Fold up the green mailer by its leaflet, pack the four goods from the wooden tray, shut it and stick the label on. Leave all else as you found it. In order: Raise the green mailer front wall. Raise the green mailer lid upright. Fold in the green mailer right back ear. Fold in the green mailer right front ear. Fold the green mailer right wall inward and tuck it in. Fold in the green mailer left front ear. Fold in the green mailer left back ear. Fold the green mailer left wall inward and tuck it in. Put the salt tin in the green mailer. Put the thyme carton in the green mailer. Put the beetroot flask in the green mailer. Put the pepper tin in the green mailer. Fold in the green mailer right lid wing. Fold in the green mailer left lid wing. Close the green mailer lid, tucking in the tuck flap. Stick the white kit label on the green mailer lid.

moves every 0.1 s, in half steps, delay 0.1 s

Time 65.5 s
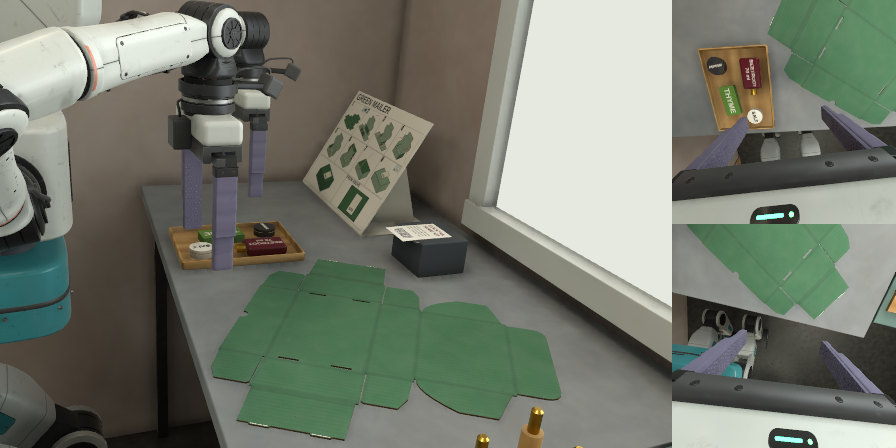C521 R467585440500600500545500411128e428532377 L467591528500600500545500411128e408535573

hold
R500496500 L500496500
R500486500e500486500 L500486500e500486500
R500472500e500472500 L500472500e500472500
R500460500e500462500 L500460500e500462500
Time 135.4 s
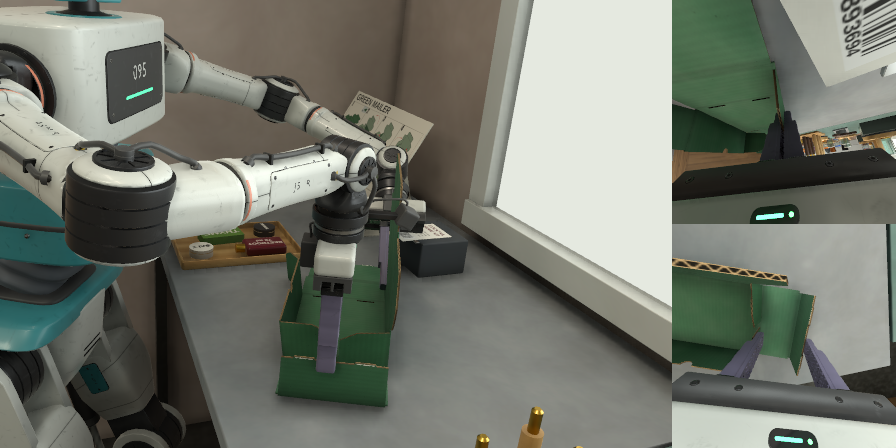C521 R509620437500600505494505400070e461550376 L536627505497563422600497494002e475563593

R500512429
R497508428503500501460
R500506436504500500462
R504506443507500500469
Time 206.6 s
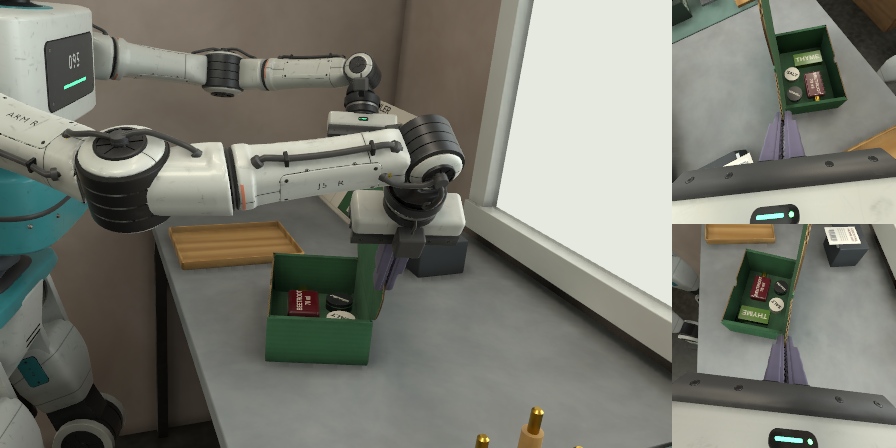C521 R526597447495583556599498511002e456551397 L521597526504583444400502495002e448551586

R481500500500540500500 L483500496500460500500e464504558
R473500503500552500500 L477500493500448500500e455504564
R473500505502556499500 L474500493499444498500e453496560
R469502508502558499500 L472502489499442498500
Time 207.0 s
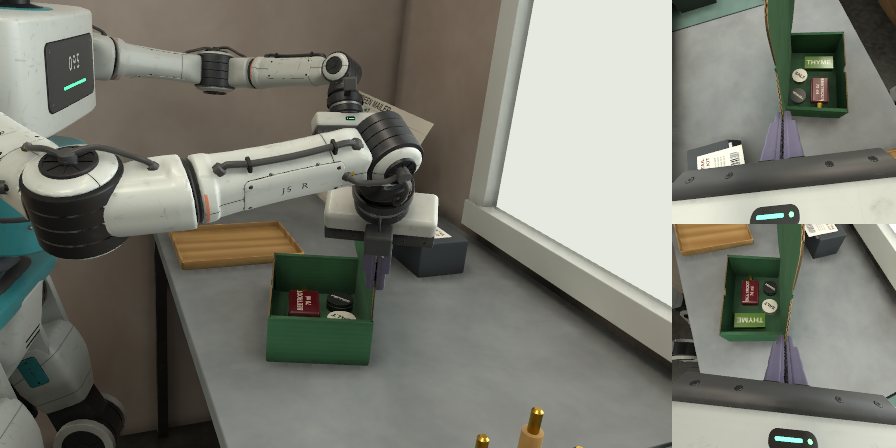C521 R523597447511583555599498484002e447554383 L518597526519583447405502470002e441552597

R468502509502560499500 L473500487499442498500
R468502513502560496500 L473502484498440497500
R470504516504558495500 L476504480497440495500
R472506520504558495500 L477506479496442493500
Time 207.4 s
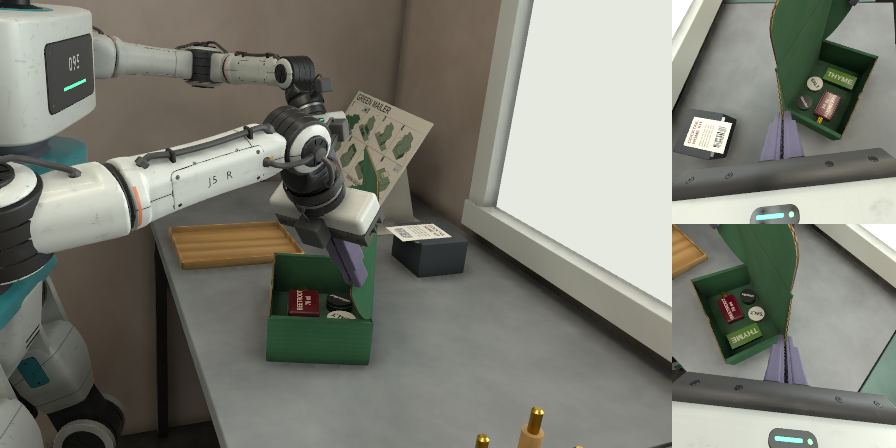C521 R516597450541580544578495437002e434554369 L512598522546580462431505428002e433550606

R473508522506558494500 L481506477496442493500
R476508522507558493500 L482506476495442492500
R478510526509558492500 L484508475494442490500
R481512526510558489500 L486510474491442486500
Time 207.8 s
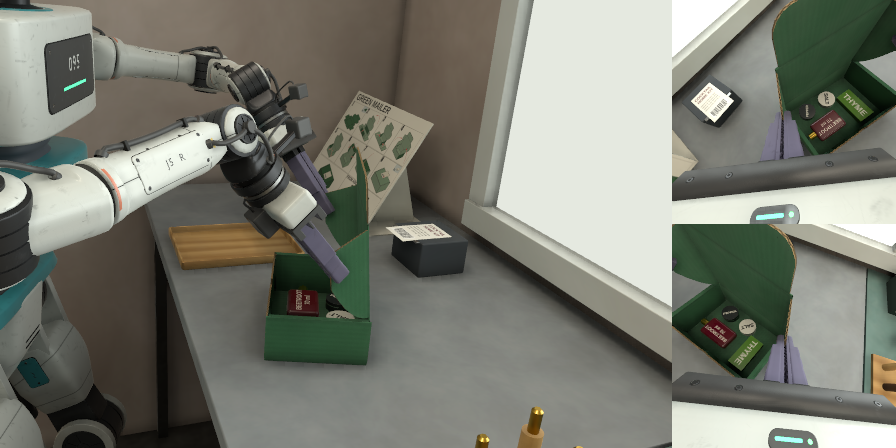C521 R511598454559576527547494412002e435556371 L508598518562576480464505407002e438553601

R481516526511556484500 L486512474491444482500
R481518522512548478500 L487516475491452478500e536538423
R480522517515538474500 L486520481492462472500
R481526512511524469500e499550529 L483524487496478467500
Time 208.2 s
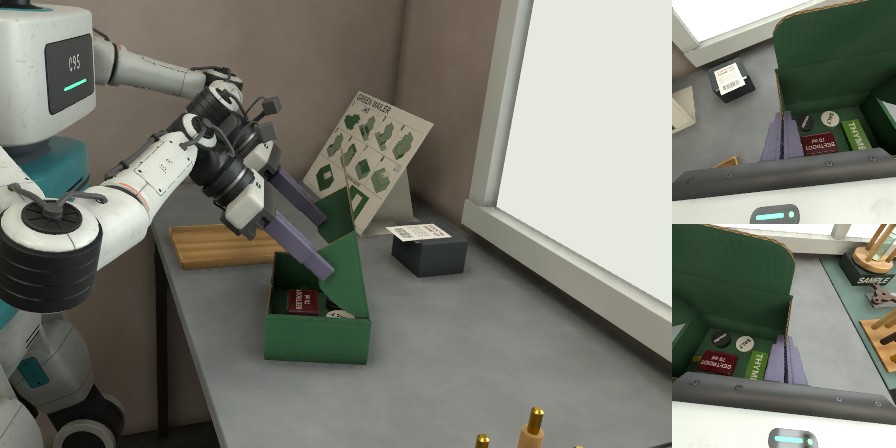C521 R507601459578563502503500400002e443570385 L504601512578563506509499400002e447564581

R482532505506508465500e480544506 L482528495500492462500
R483534499504500462500e467544492 L483530499504498462500
R485536498504500462500e466544495 L485532498504500462500
R488536496500496462500e468536494 L488532500507504462500
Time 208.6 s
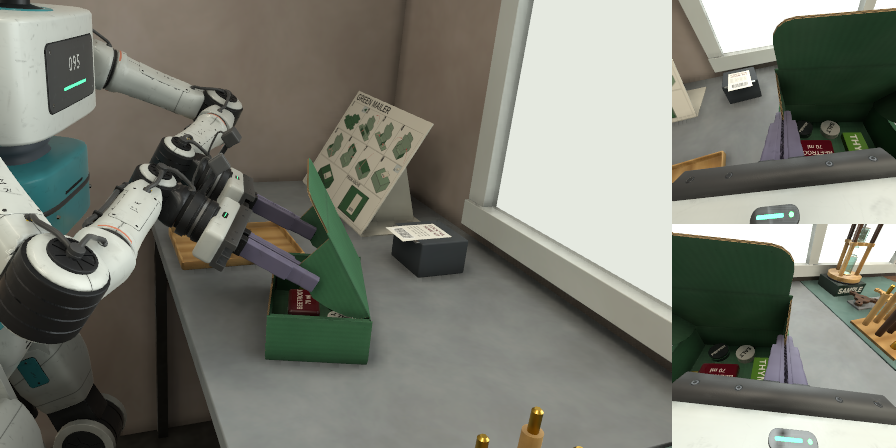C521 R503607460593537499496506400002e438580386 L500607511592538511514494401002e445573577

R490536495494490464500e471526488 L490532504511508465500
R492528495492490476500 L493522504511508476500
R496514498 L497510502506504491500
R500506500498498501500
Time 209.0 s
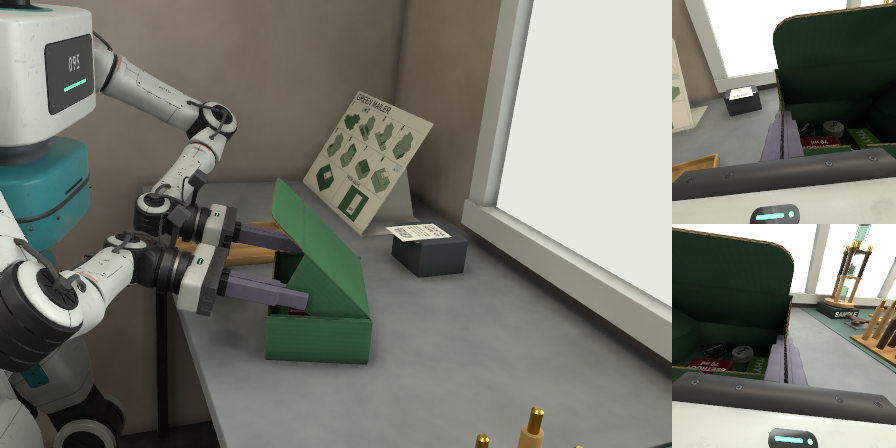C521 R501612459599515503502503400002e434584385 L498613512598516508508497400002e444577576

hold
hold
R500506500499500503514
R499506498
R497506495
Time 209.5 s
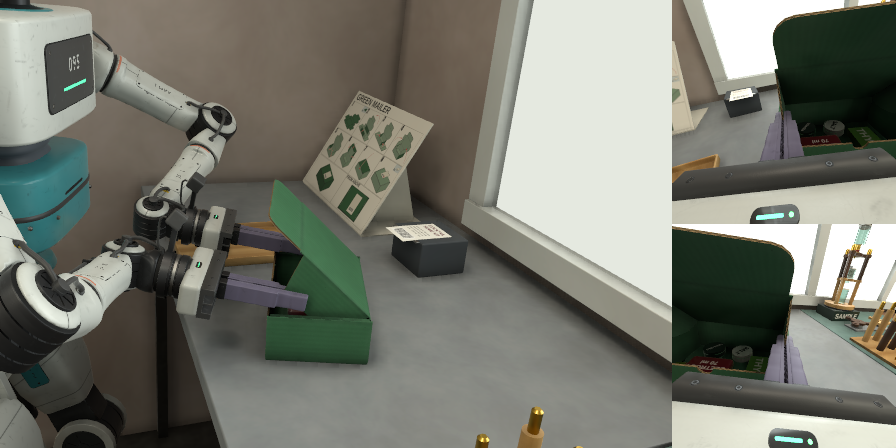C521 R501612459599515503503502400002e434584384 L498613512599515507508497400002e444577576

R484502493
R469496491
R456490483497500502500 L500500500
R455484474486500504512
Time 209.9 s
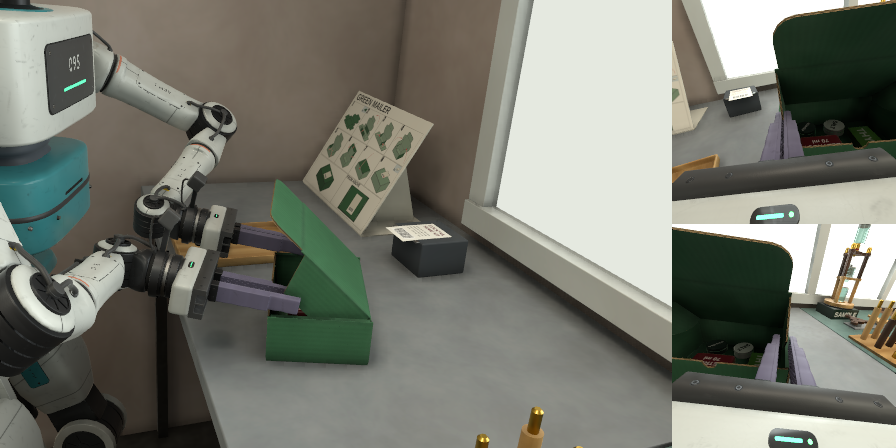C521 R497613458599516503503502400016e432584383 L498613512598516507508497400002e444577576

R501468452461500513500e505450466
R552452436437498523512e525412461
R577436446429490533500e533392465
R576432466434482537512e527398476
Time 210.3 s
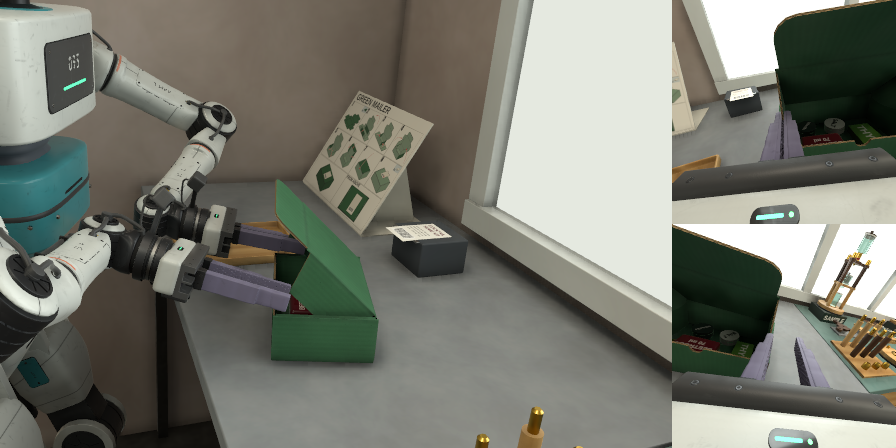C521 R496606449597526499505476403040e432574376 L498613512598516509509499400002e444577576

R553436490452470540500e505412471
R530448502467462545500e492422472
R517452508472460546512e498434485
R508450521473456548500e516452507
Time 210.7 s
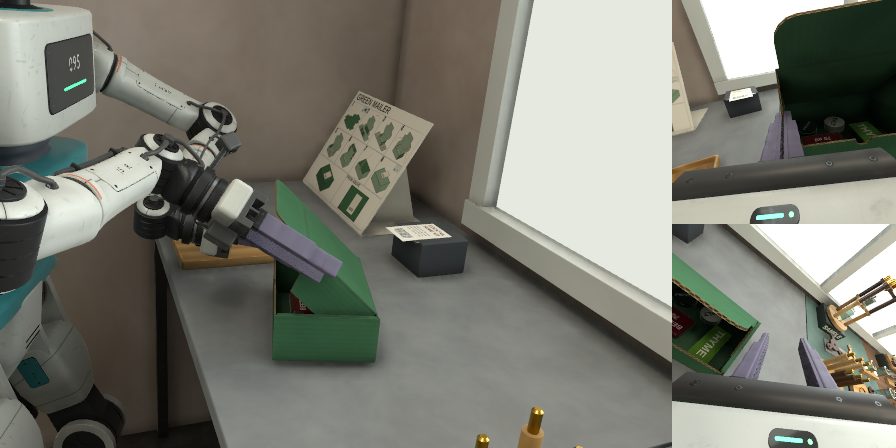C521 R509593445584554503536448423052e434554370 L498613511598516507508498400002e444577576

R501450532474454552513e541468531
R491456546470448557500e567462562 Le502498499
R482464561466442562513
R476482567465442565500
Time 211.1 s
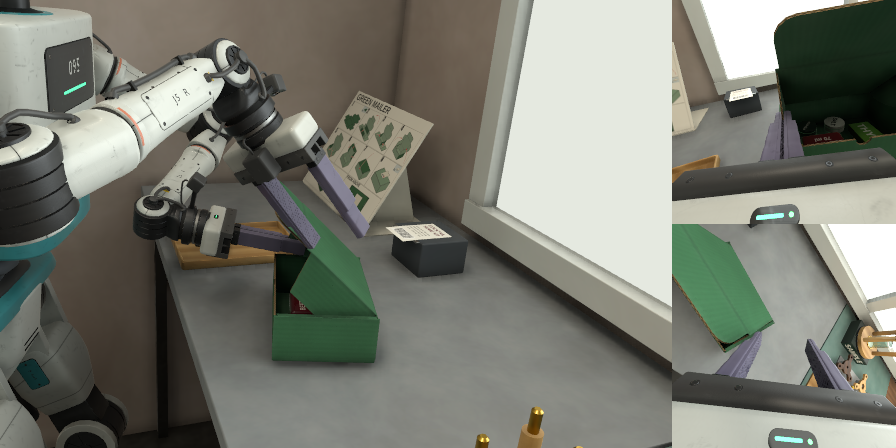C521 R509580453549586514582460458087e447541382 L498613511598516508508498400002e444577576

R475508565466444562500
R475524551471452551500
R471534530481468533500e528480575
R470538512489484516500e507492522
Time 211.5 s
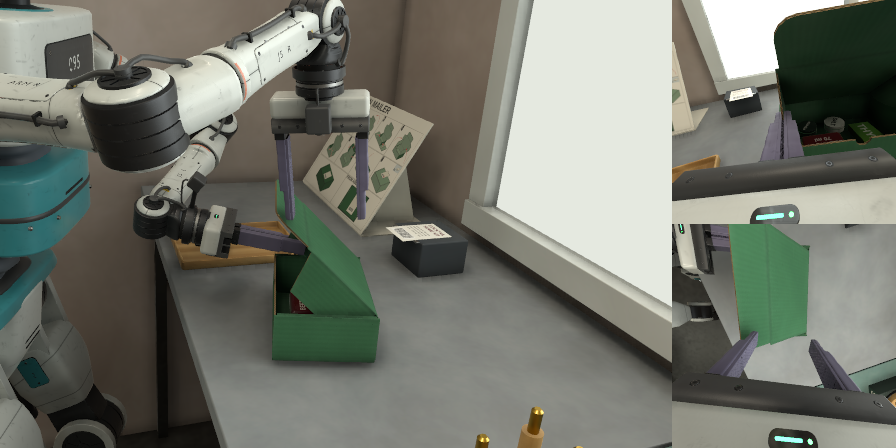C521 R504582466504600503600496500090e460535405 L498613511598516507508498400002e444577576

R469540500e498508489
R473544498499500503500
R480552498
R492554498500500504500
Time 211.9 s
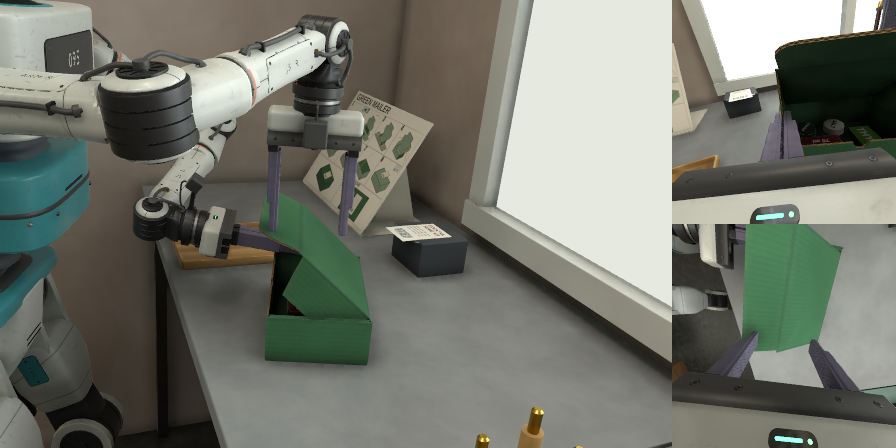C521 R499589466500600500600500504090e460536404 L498613511599514507507498400002e444576576

R502554499500500507500
R513554499498500508500
R523552499499500510500
R528544499500500512500
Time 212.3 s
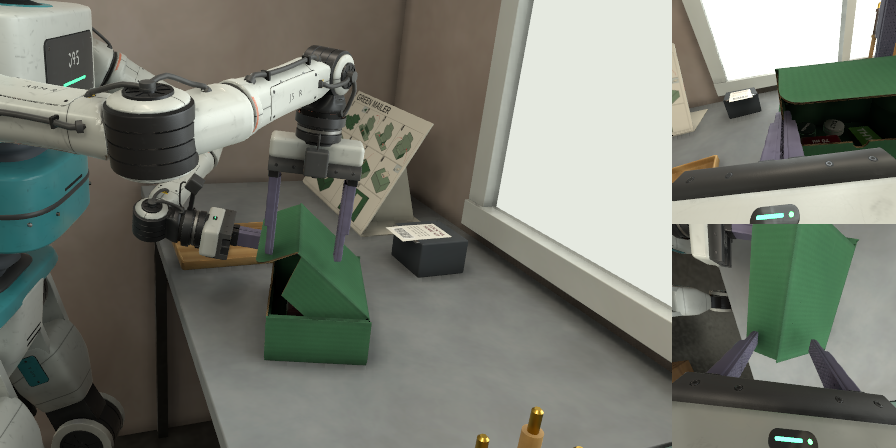C521 R499600466493600500600507505090e461543407 L498613511599514507507497400002e444576576

R528536499500502512500
R525526498497502511489
R517522497499502513500
R508516497499500510500 L500498500500500500515
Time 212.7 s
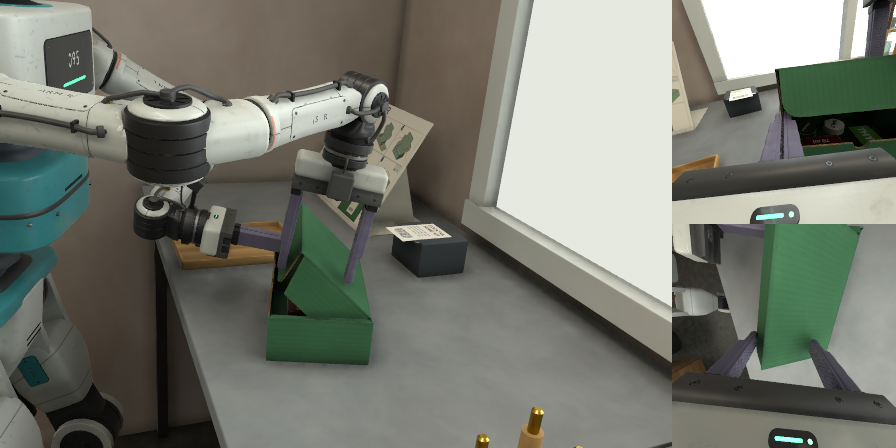C521 R503605467483598499598517505091e462544414 L498613512598516507508498400002e444576576

R503512498
L492498503
L478496502e494516506
R498514497500502500500e500504493 L458492505500500500500e483530511
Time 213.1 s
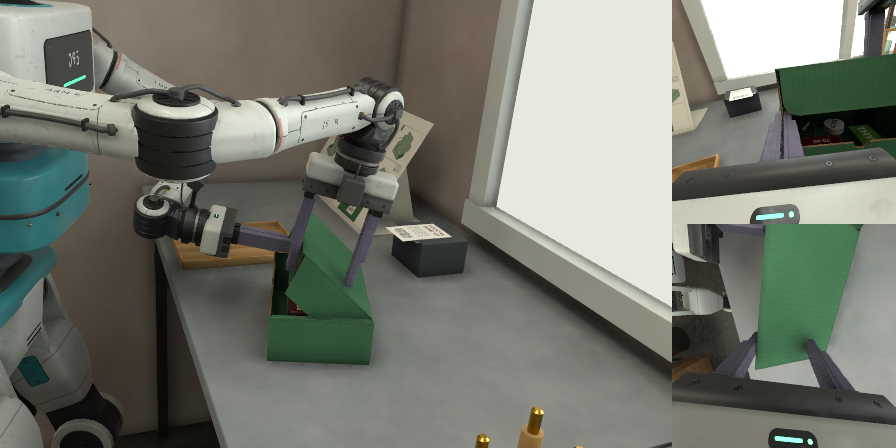C521 R505605467479598499598521505080e463544418 L497613512598516507508498400002e444576576

R498516497500502496500 L445494511506500501500e470540519
R495522496500502488500 L458492534520502506500e461528539
R493528497502502480500 L493494571545504512500e467490571
R492532495501502476500 L531496594565508516504e481444583
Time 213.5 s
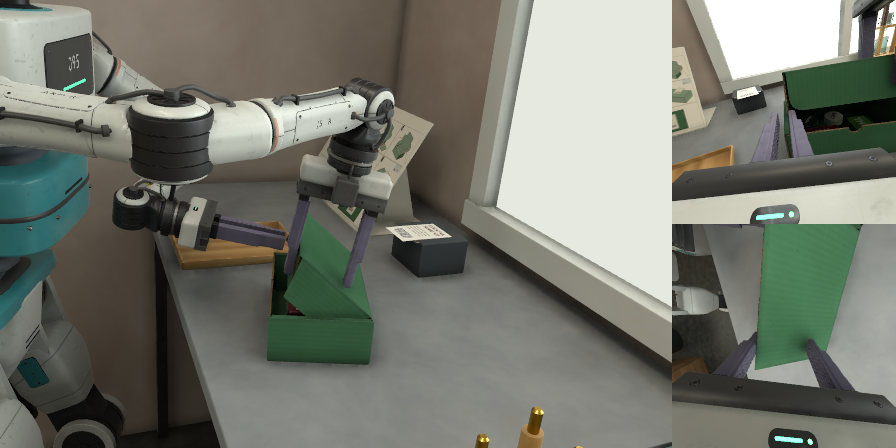C521 R504607467486599499599514505080e462545411 L487611517598519508506509401017e436581586

R492532495501502476500 L560498595571508519500e496418573
R493534497501502476500 L578498583572508521500e505416549
R495534496503502475500 L591498570572508521500e514422526
R493530497501502483508 L600502557569508520505e522432505
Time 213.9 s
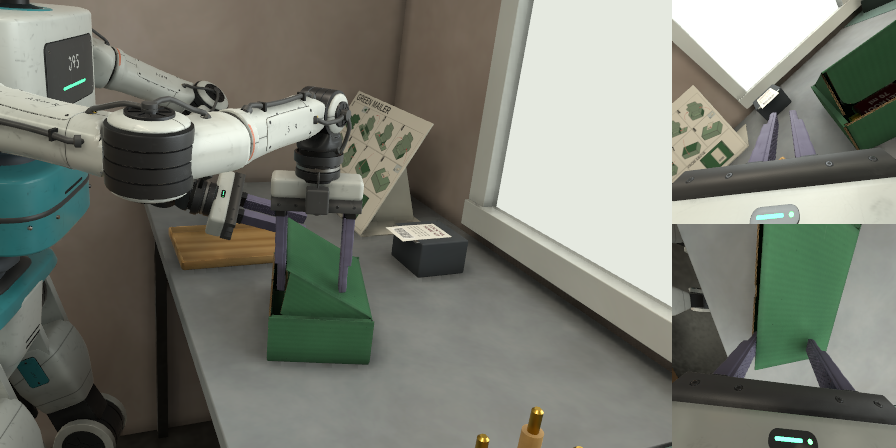C521 R502611467505600500600495505080e459546403 L499610535596525513497553415021e436568597

R491524496499500503500 L604506545569508520500e530444484
R488518496500500519516 L608514536570508522500e539454464
R483518496500502526500 L608526529572508521500e544470446
R483522496498502527518 L595528520563506517500
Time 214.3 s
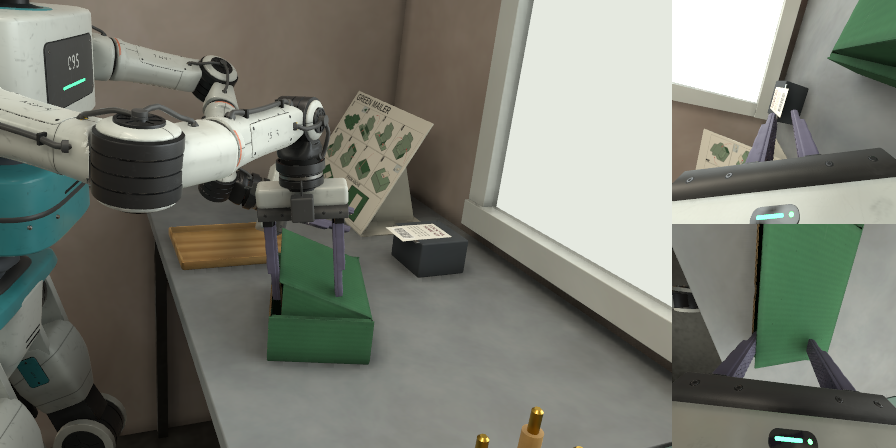C521 R501614467511599500599489505082e458548400 L521611545593529522483588455026e442555594

R492518498499500522500 L565522513544504513500
R495516496500500514500 L535516506524504508500
R496514498 L513508501509502504500
R499516498
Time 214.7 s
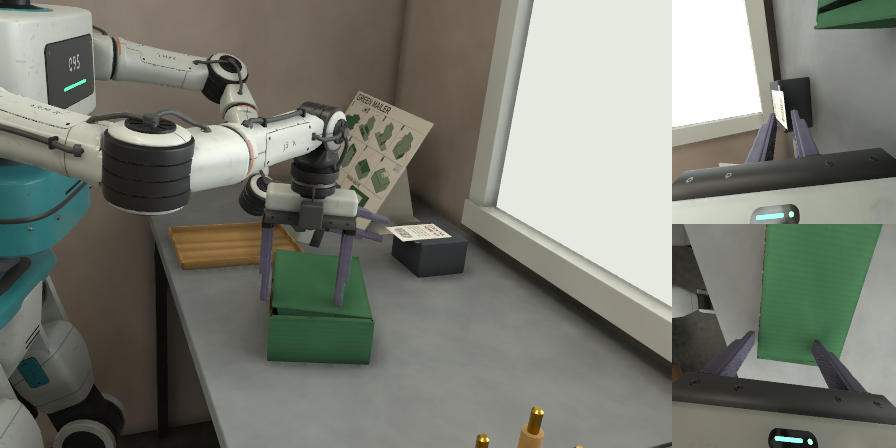C521 R499616466496600500600504505100e459549404 L537616549592529528474596488026e448553585

R499518498499502503500 L499502498
R499518498
hold
hold
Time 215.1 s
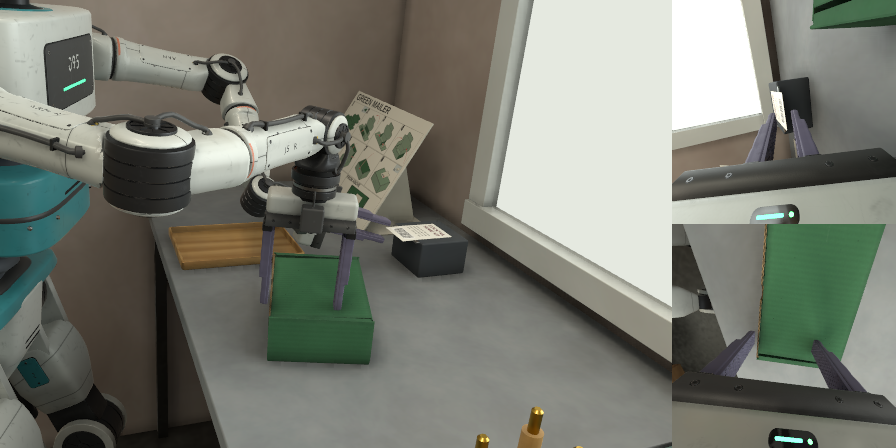C521 R499618466496600500600504505100e459550404 L537616549591529529473596489026e448553584

R498512497
hold
L501504502
hold
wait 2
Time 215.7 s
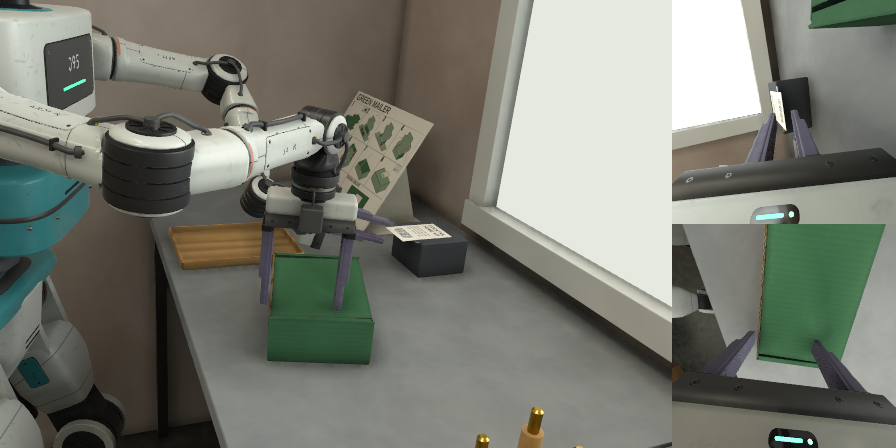C521 R498618466496600500600504505100e459550404 L537617549591529528473596489026e448554584

L516502507497510499500
L529504512496516498500
L529506512497512499500
L524506504
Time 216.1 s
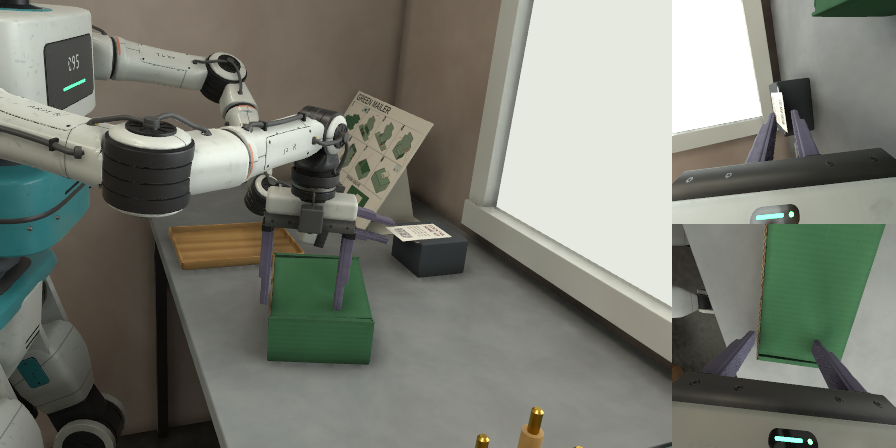C521 R498618466496600500600504505100e459550404 L541617551593528522474596489026e447553588

L521502503
L519504504e505496492
L514504503
hold
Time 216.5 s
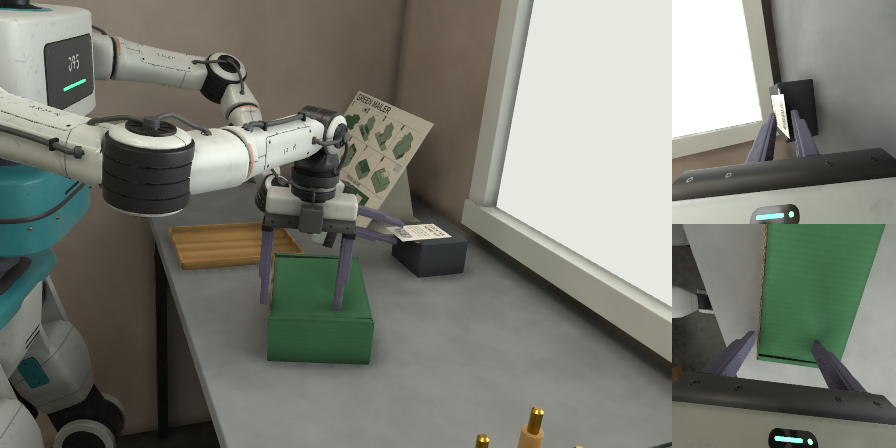C521 R498618466496600500600504505100e459550404 L545618551594529520473596489026e448553586

hold
L500500500500500500474
L500500500
hold
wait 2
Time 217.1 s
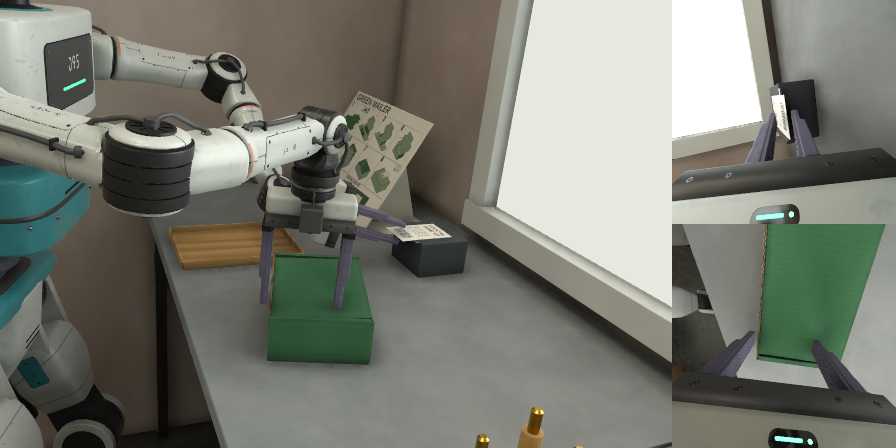C521 R498618466496600500600504505100e459550404 L545618551594529520473596489026e447553586

hold
hold
hold
hold
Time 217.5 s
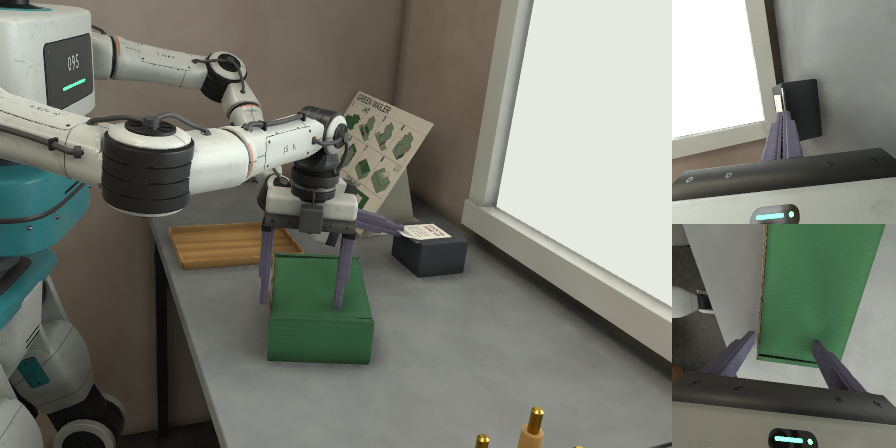C521 R498618466497600500600503505100e459550404 L545616551594527521474596489000e448553586

hold
L492502498
L482488495
L470462486498504504500
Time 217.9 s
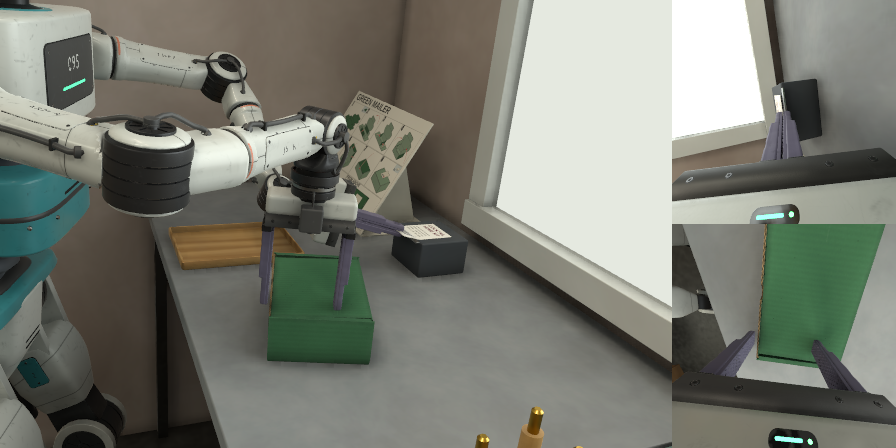C521 R499618466496600500600504505100e459550404 L545616551594527521474596490000e447552586

L467436478499506506500
L457432458498508508500e491442523
Re499508503 L445436435498512508500e495446510
Re499510503 L437448422498512508500e502460499
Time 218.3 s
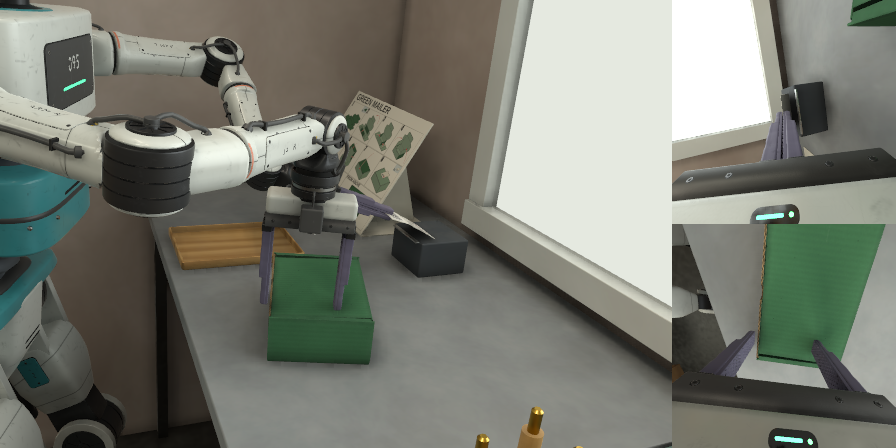C521 R498618466496600500600504505100e459550404 L535603544593532515469595490000e445541592

L434460414498512508500e510470482
L435474404498512508500e516480473
Re500498500 L437482400498512508500e522488460
L439490399498512508500e527490452
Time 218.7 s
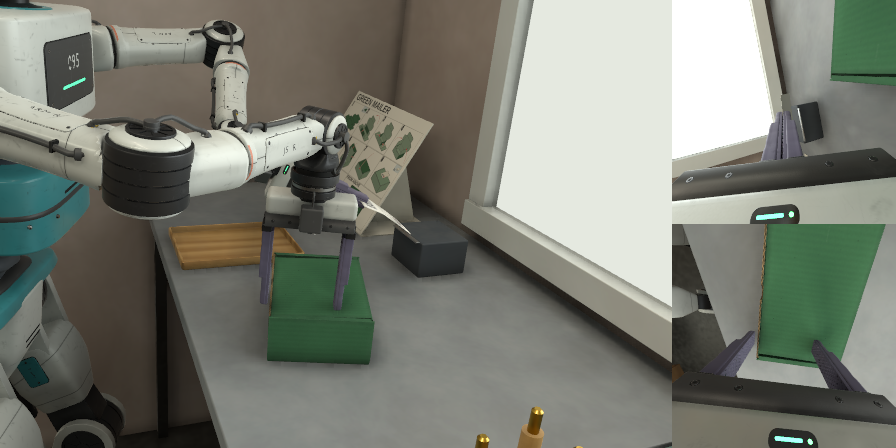C521 R498618466497600500600503505100e459550404 L520595525592538506462592492000e448536587

L442494397498512508500e529494444
L446502395496512509500e528504432
L451508392496514509500e526506429
L461514390498514508500
